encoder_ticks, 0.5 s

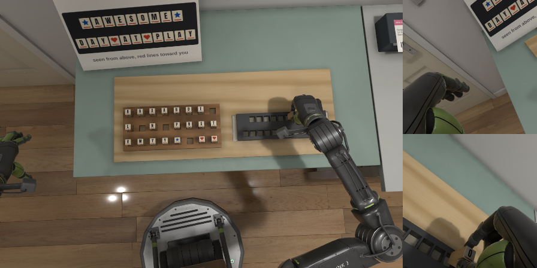R joints 72 83 -64 104 71 -67 33, 480 -452 88, -1 0 -100, 99 -16 -1, 5, tips 15 33 124, 16 60 125, 7 45 63, -10 42 56, -22 42 50. L joints 95 63 -59 106 77 -96 38, 481 312 244, 0 0 -100, -100 0 0, 96, tips 15 12 123, 21 -106 124, 4 -106 125, -13 -107 122, -28 -104 102. Torso joints 291. Base. Camera 329 -125 1060, 15 -3 -99, -20 -98 -1
2867,2990,1324,3231,2854,1283,2418,5,15,33,124,16,60,125,7,45,63,-10,42,56,-22,42,50,3133,2762,1378,3250,2927,956,2485,96,15,12,123,21,-106,124,4,-106,125,-13,-107,122,-28,-104,102,291,0,0,2048

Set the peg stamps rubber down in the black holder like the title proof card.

2867,2989,1324,3233,2851,1282,2422,0,17,47,119,19,46,121,6,45,63,-10,42,56,-21,41,51,3133,2762,1378,3250,2926,956,2485,96,15,12,123,21,-106,124,4,-106,125,-13,-107,122,-28,-104,102,291,0,0,2048
